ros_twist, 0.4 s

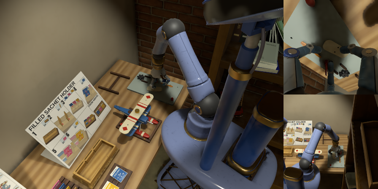R 465 -173 57, 0 0 -100, 84 54 0, 52, tips 0 -34 135, 29 17 135, -29 17 135. Base. Camera -171 614 1075, 48 -48 -74, -74 -67 -5

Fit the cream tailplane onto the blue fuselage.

twist: {linear: {x: -0.001, y: -0.001, z: -0.009}, angular: {x: 0.00, y: 0.00, z: 0.00}}
gripper: {position: 0.052}
thumb: {thumb_x: 0.000, thumb_y: 0.000, thumb_z: 0.000}
index: {index_x: 0.000, index_y: 0.000, index_z: 0.000}
middle: {middle_x: 0.000, middle_y: 0.000, middle_z: 0.000}
cmd_vel: {linear: {x: 0.000, y: 0.000}, angular: {z: 0.000}}
